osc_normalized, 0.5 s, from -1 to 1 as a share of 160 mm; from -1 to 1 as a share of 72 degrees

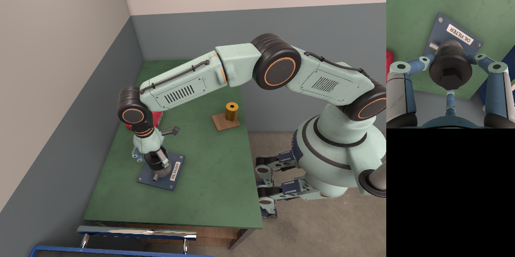R 598 235 108, -1 1 -100, 8 100 0, 71, tips 0 -43 146, 37 22 146, -38 22 146. Base. Camera 371 524 671, 17 -60 -78, -98 -19 -6

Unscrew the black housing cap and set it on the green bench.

[-0.003, -0.003, 0.006, 0.005, -0.007, 0.775, 0.21, 0.000, 0.000, 0.000, 0.000, 0.000, 0.000, 0.000, 0.000, 0.000, 0.000, 0.000, 0.000]
